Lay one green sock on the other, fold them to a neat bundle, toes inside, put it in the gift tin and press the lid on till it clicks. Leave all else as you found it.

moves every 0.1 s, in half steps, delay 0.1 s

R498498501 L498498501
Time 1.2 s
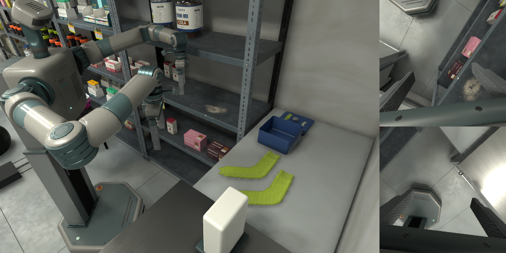C536 R460645437500600500496500400128e416590366 L483645547500600500504500600128e432583615

R492494510499502502500 L503498495500496500500
R484490525493502506500 L511500485500488500500
R467478556486506516500e550466564 L525504469500474500500
R447466590477510524500e569420606 L541508450500460500500
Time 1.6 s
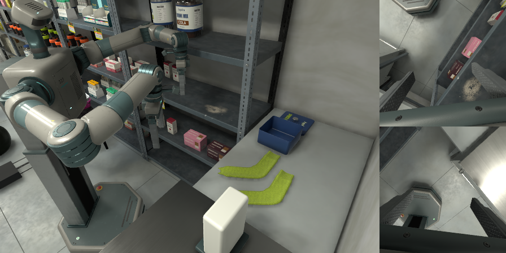C536 R458644441497600497494497400128e420588369 L484645544500600500498500600128e434583613

R434456618471518532500e579388647 L554510436500446500500
R427450633468526535500e572376667 L557510432499438498492
R436454626467538533500e562406666 L552508437499436498500
R448460611470548526500 L542506446501436498492
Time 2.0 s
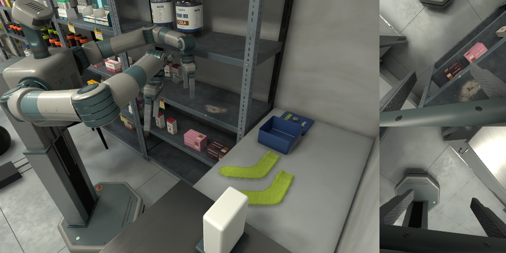C536 R447636463474594480481475405128e432570394 L495647533499600500461500592112e440583600

R467474587475558517500 L531504459501436498500
R485486568479566507489 L519502470501438498491
R496502557484570500500 L510500483499438498500
R504516557488570493474e510494539 L504498491499440498490
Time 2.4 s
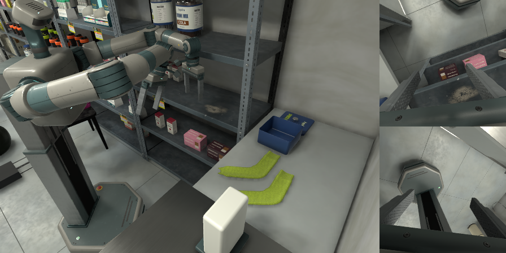C536 R444634475462590481449462423103e436565410 L499648528500600500431500572093e443583593

R510532563492566486500 L499496496500442500500
R514546569494562479482 L498496499500442500490
R516556570497558474500 L498498499500442500500
R518562570500554469483 L499498498499442498491
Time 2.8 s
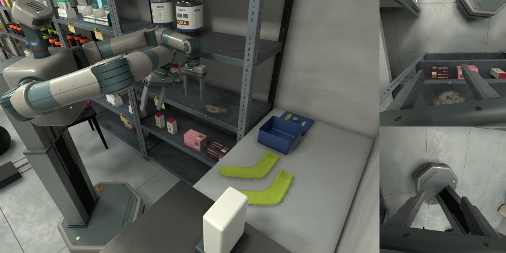C536 R446641485466593489424466444082e437565415 L499648528500600500413500549083e443582593

R520564569502550468500 L499498498499442498500
R519564567502548468485 L498498499500440500490
R518560563501544471500e507496542 L498498499500440500500
R517558560501542471487 L498498499500442500491
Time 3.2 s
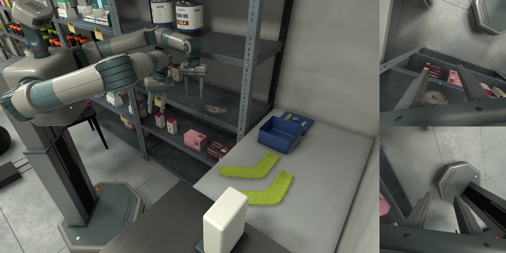C536 R450652496481598497407481468050e438564420 L499648528500600500401500516064e443582593

R517552558501540473500 L499498498500442500500
R514550554502538475495 L498498499500442500490e502494491
R513540542503532479500 L497498497500440500500
R508530531502524483500 L497498497500440500491
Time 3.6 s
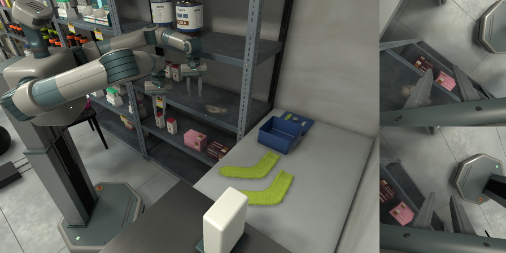C536 R453660506495600499401495490032e439563429 L499648528500600500402500483045e443580592

R505518517501514489500 L499498496500442500500
L499498498500442500488
L499498498500442500500
L498498499501444498500
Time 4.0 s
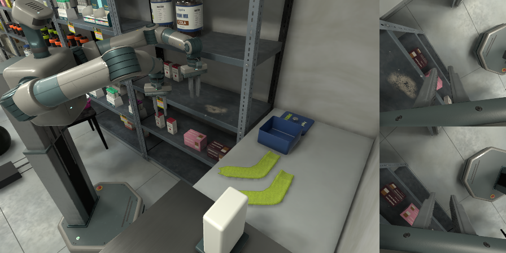C536 R454663508499600500400499496032e439563431 L499648528499600500413499451024e443580592

R498498499 L497498497501452498500
L497498497500464500500
L498498499500478500500
L498498499500488500500
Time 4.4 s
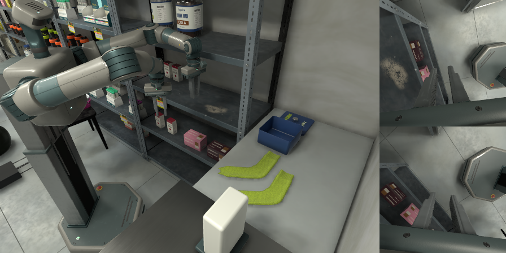C536 R454663508500600500400499496032e439563431 L499648527500600500427500432024e443579592

hold
hold
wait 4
R495498497 L495496497
hold
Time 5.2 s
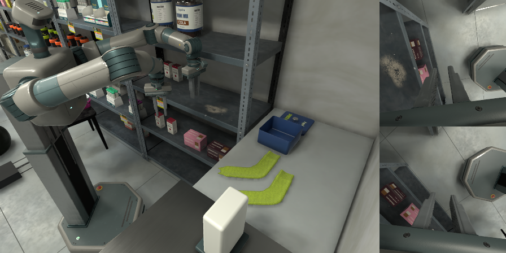C536 R454663508499600500400499496032e439563431 L499648527500600500428500430024e443579592

hold
hold
hold
hold
B504497499
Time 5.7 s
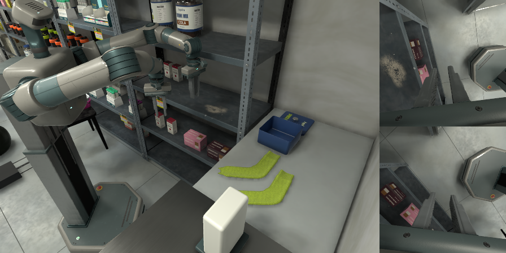C536 R454663508499600500400499496032e439563431 L499648527500600500428500430024e443579592

B510493496
R501498496 L499498496 B517489493
R504500493500502500500 B524485491
B530480489
